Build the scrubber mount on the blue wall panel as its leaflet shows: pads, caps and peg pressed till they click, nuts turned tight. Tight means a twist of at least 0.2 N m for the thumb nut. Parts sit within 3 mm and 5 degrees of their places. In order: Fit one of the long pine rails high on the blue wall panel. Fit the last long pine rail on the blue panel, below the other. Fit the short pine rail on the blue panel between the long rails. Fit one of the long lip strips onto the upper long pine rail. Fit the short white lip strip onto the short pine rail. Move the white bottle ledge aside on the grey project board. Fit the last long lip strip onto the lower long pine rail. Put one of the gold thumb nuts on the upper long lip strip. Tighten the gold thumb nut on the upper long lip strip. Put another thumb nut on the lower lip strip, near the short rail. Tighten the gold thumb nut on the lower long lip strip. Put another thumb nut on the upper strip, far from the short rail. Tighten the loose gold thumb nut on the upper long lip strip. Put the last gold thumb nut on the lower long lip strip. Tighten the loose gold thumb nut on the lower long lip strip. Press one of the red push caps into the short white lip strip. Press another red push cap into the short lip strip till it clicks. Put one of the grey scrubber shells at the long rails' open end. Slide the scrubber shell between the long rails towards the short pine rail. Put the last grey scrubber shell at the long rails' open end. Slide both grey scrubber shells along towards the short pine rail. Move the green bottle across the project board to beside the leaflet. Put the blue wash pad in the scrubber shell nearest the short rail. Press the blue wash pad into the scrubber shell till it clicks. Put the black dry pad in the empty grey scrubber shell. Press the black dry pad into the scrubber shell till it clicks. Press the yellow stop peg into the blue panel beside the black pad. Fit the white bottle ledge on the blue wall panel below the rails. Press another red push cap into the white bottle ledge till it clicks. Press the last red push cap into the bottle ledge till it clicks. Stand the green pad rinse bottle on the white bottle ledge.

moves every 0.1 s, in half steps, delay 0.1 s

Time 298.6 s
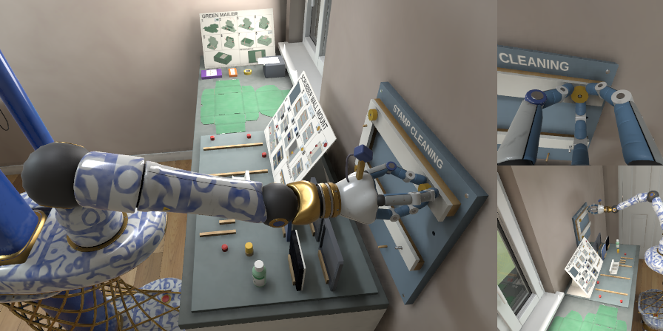C543 R567605341600501508507550414022t500480647i516508647m485511647e427579327

R500498500588500506500i473487482m522481483e496534467
R499498498583500507500t500524487i469488480m521478482
R497500500553498505500i470491481m521476481
Ri470495482m520474481
R498502501503500500500i470497483m519471481
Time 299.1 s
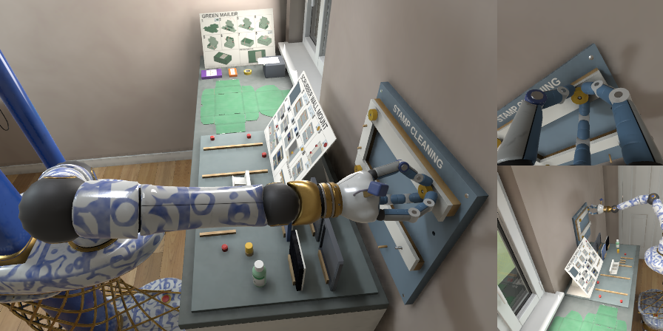C543 R567604341600501508503591459018t500483646i516502645m489515645e426585321

hold
Ri469499482m518469480
R498502501506500501500
R498502501531500503500i469500482m517468480
R497502500553500505500t501522488i469501483m517468480
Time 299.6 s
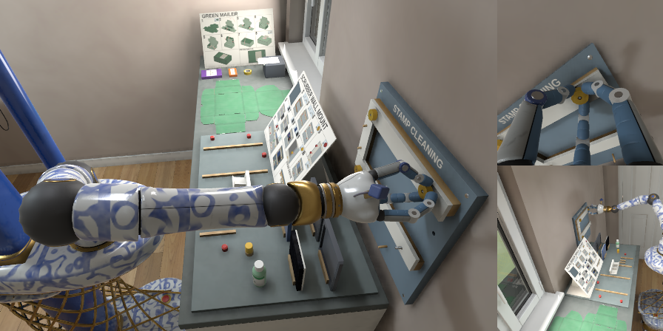C543 R567604341600500508503592462018t500483646i516502645m489514645e426586320

R497502500542500504500t501523487i468503483m517467480
Rt501522487i468505483m516466479
Rt501522487i467507483m515465479
Rt501523487i469508484
Rt501518491i477505489m516472484
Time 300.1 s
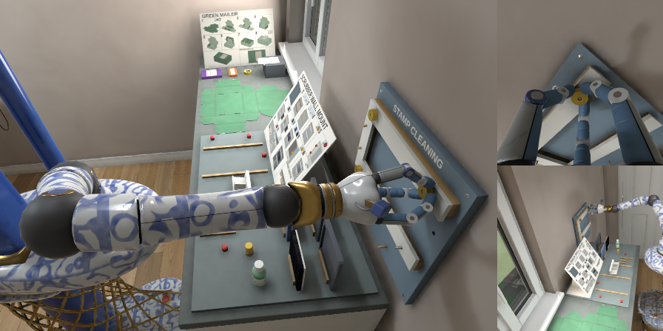C543 R567604340600500508501599487017t500483646i512500644m485514646e426589318

Rt500506498i495501498m508491496
Rt500499500i505497501m503502499
Ri506496501
Rt500499499i504498500m500502499
Rt500499499i503498500m499501500
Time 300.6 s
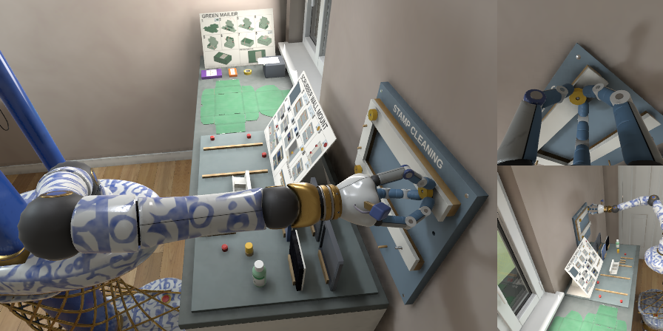C543 R567605340600501508500599487022t500480647i515506645m486516646e426589318

Rt500496499i507500499m495501500
Rt500495500i507503501m494499501
Ri506506501m494497501
Rt500499501i502506502
R497500500i500504501m498498500
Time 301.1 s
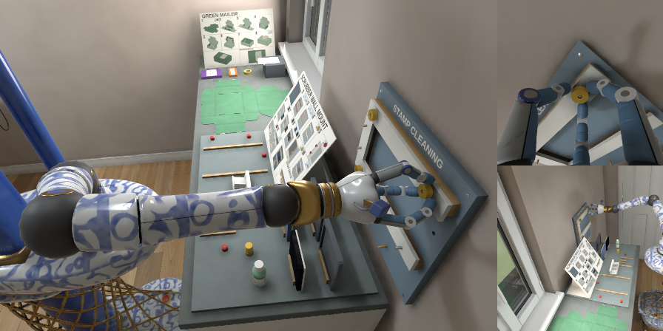C543 R567605341600501508501599487033t500475646i522508646m481515646e426589318

R482500500m499499500
R462500501498500501500i499501500m499499500
R442508514491500505500
R435520531482502510500
R445530543473502514500
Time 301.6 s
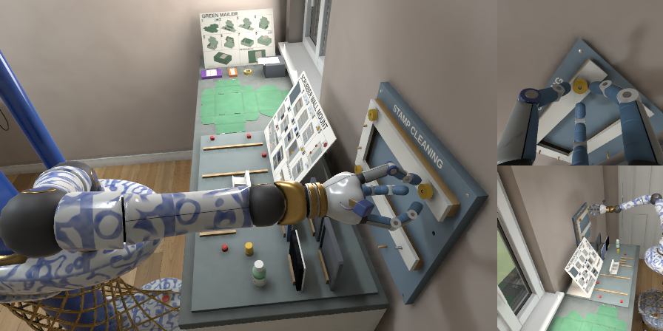C543 R559605342600502508499599484034t500475647i522512647m479513647e420585317

R458532550467502517500
R473532549466502518500e497420585
R480530545465500521500
R483526540465500521500
R485524536467498520500
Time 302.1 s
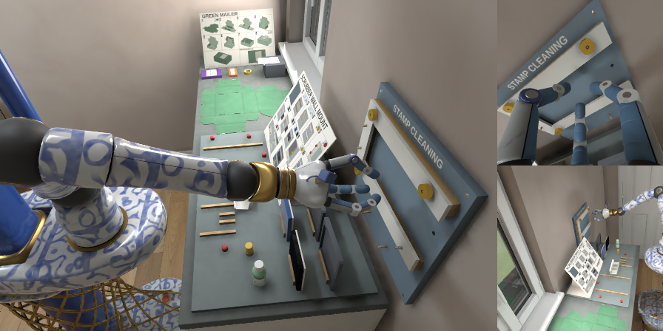C543 R548615355598520504484588455034t500475647i522512647m479512647e416564338

R490522535467496520500
R491522533467494520500
R491520530467494520500
R492520528467492520500
R493518526467490520500
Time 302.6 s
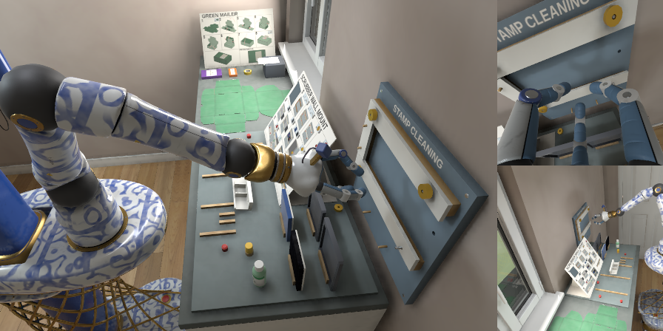C543 R546621363594535500475569432034t500475647i522512647m479512647e417557353

R496518524467488520500
R496516524468486518500
R496516524470486517500
R497518521471484519500
R498518523471482519500
